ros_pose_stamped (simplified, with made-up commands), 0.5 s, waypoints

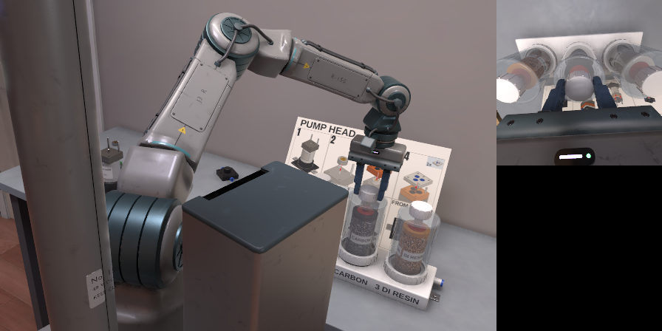R 9 -580 1019, 0 0 -100, 97 25 0, 43. Base. Camera -351 277 1497, 58 -69 -44, -75 -66 6
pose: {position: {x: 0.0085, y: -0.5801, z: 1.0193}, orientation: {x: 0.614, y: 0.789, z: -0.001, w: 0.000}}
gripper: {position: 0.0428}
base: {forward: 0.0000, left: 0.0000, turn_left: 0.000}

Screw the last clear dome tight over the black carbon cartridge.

pose: {position: {x: 0.0089, y: -0.5815, z: 1.0198}, orientation: {x: 0.870, y: 0.492, z: 0.001, w: 0.000}}
gripper: {position: 0.0334}
